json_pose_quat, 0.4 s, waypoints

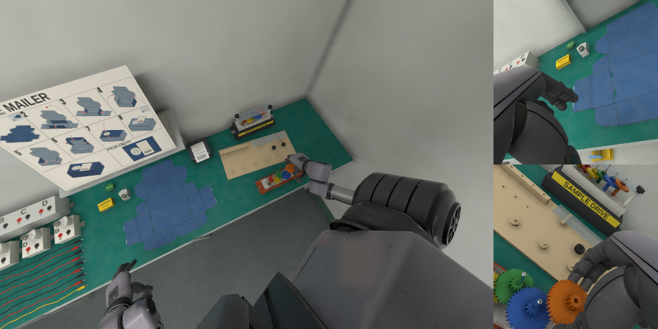R 224 -425 903, 0 2 -100, 92 -39 0, 47, tips 16 15 125, 23 76 126, 5 76 125, -12 43 55, -28 40 51. L 381 348 1005, 0 0 -100, -100 0 0, 96, tips 15 12 123, 26 -105 124, 5 -106 125, -16 -106 122, -40 -102 103. Base. Camera 197 -41 1729, 24 -27 -93, -74 -67 0
{"right": {"position": [0.224, -0.425, 0.903], "rotation": [0.007, -0.834, -0.552, -0.006], "gripper": 0.047, "thumb": [0.016, 0.015, 0.125], "index": [0.023, 0.076, 0.126], "middle": [0.005, 0.076, 0.125], "ring": [-0.012, 0.043, 0.055], "little": [-0.028, 0.040, 0.051]}, "left": {"position": [0.381, 0.348, 1.005], "rotation": [0.000, -0.707, 0.707, 0.000], "gripper": 0.096, "thumb": [0.015, 0.012, 0.123], "index": [0.026, -0.105, 0.124], "middle": [0.005, -0.106, 0.125], "ring": [-0.016, -0.106, 0.122], "little": [-0.040, -0.102, 0.103]}, "base": [0.000, 0.000, 0.000]}

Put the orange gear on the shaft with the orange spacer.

{"right": {"position": [0.224, -0.425, 0.899], "gripper": 0.032, "thumb": [0.016, 0.030, 0.122], "index": [0.022, 0.068, 0.125], "middle": [0.005, 0.069, 0.124], "little": [-0.027, 0.040, 0.051]}}
